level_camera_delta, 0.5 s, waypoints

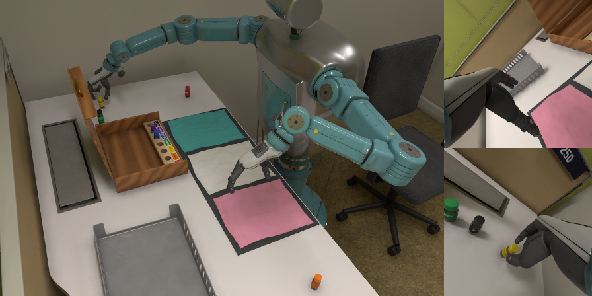R -465 902 1352, 0 100 -1, -98 0 -17, 17, tips 15 24 124, 16 70 126, 7 44 74. L 116 754 745, 0 100 0, 91 0 42, 96, tips 15 12 123, 21 -106 124, 4 -106 125. Base. Camera 955, 3 65 76, 100 -5 0

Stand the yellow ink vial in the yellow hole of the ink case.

R501502499500500500501t500499500i500500500m500500499 L500500500500500500500 B500500500
